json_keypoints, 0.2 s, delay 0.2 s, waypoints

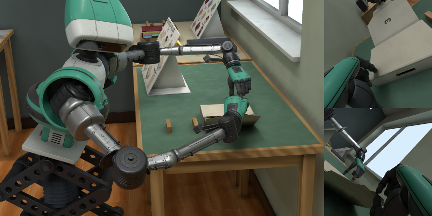R 607 -7 107, 27 77 -58, -1 60 80, 1, tips 17 33 107, 19 54 108, 6 43 74, -10 40 66, -22 39 59. L 630 319 43, 6 -16 -98, -33 93 -17, 67, tips 15 12 123, 15 -97 126, 6 -44 74, -10 -40 66, -22 -39 60. Base. Camera 500 -1733 760, -8 94 -34, 100 7 -4
{"right": {"points": [574.4, -99.7, 176.3, 607.4, -13.7, 98.7, 607.1, -1.0, 115.4], "thumb": [17.2, 32.8, 106.9], "index": [18.7, 54.3, 108.4], "middle": [6.2, 43.3, 74.0], "ring": [-9.8, 40.4, 66.1], "little": [-21.6, 38.8, 59.1]}, "left": {"points": [623.4, 338.8, 160.8, 616.2, 359.3, 35.0, 644.7, 278.8, 50.2], "thumb": [15.2, 11.8, 123.1], "index": [15.5, -96.5, 125.7], "middle": [6.2, -43.5, 74.0], "ring": [-9.7, -40.1, 66.2], "little": [-21.5, -39.2, 59.9]}, "base": [0.0, 0.0, 0.000]}

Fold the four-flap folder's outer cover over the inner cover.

{"right": {"points": [573.6, -88.6, 185.1, 607.5, -16.9, 94.5, 607.0, -2.3, 108.1], "thumb": [17.2, 39.1, 105.9], "index": [18.6, 52.1, 108.2], "middle": [6.2, 43.6, 73.8], "ring": [-9.9, 40.6, 65.4], "little": [-21.3, 38.9, 59.2]}, "left": {"points": [623.8, 338.2, 157.1, 615.1, 359.0, 31.9, 643.6, 280.4, 45.5], "thumb": [15.4, 11.1, 123.1], "index": [16.4, -91.6, 126.8], "middle": [5.9, -43.5, 74.2], "ring": [-9.7, -40.2, 66.4], "little": [-22.0, -39.2, 59.4]}, "base": [0.0, -0.3, 0.000]}
